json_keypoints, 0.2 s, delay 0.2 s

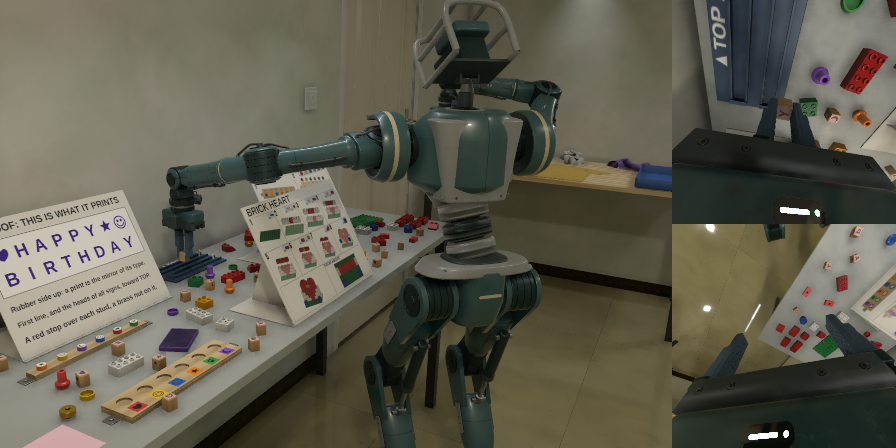R 391 -144 333, 0 0 -100, 0 100 0, 110. L 246 708 77, -2 -1 -100, -73 -69 2, 19. Base. Camera -1467 841 633, 91 -30 -27, -31 -95 2
{"right": {"points": [390.5, -144.2, 452.9, 390.5, -209.2, 332.9, 390.5, -79.2, 332.9]}, "left": {"points": [248.4, 708.5, 197.3, 231.8, 694.3, 77.7, 260.3, 721.0, 76.9]}, "base": [0.0, 0.0, 0.000]}

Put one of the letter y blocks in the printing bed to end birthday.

{"right": {"points": [390.5, -144.3, 453.3, 390.5, -209.3, 333.3, 390.6, -79.3, 333.3]}, "left": {"points": [252.0, 731.5, 192.2, 239.5, 720.8, 72.3, 262.0, 741.9, 72.1]}, "base": [-0.1, 0.0, 0.000]}
